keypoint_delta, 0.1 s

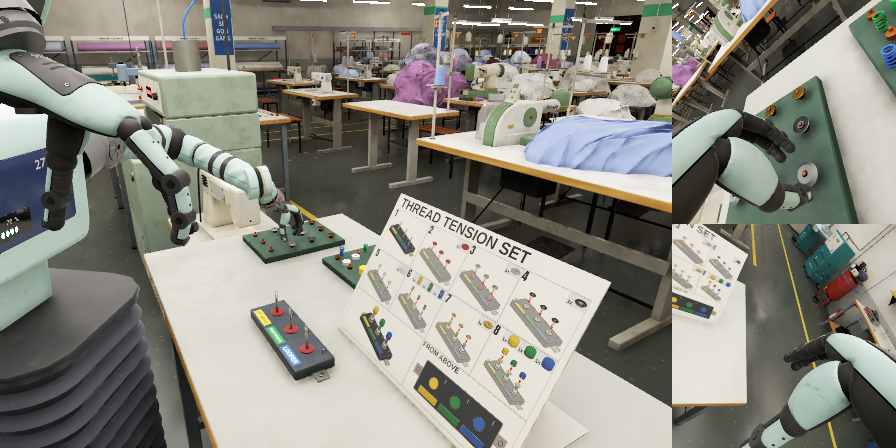R -154 111 293, 0 100 0, 99 0 -15, 81, tips 13 -10 103, 18 89 104, 3 90 105. L -129 482 1142, 2 100 2, -56 3 -82, 34, tips 12 -16 105, 20 -63 105, 5 -63 105. Base. Camera 1336, 0 37 93, 100 1 0

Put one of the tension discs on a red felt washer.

R500500500 L500507501498499496503499503t500500500i499500500m500500500 B500500500
